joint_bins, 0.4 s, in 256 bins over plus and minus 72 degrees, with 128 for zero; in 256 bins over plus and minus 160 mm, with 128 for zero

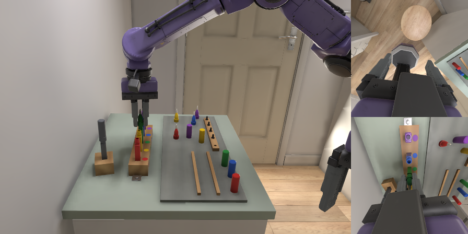R joints 130 18 -35 72 38 -69 88, 509 -562 103, 0 0 -100, -91 42 0, 17. L joints 142 -4 40 91 -5 -69 67, 475 -7 165, 0 0 -100, 0 -100 0, 94. Torso joints 694. Camera 834 57 421, -54 -74 -40, -82 58 3

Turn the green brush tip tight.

122 122 119 128 145 124 204 0 128 128 128 128 128 128 128 255 128
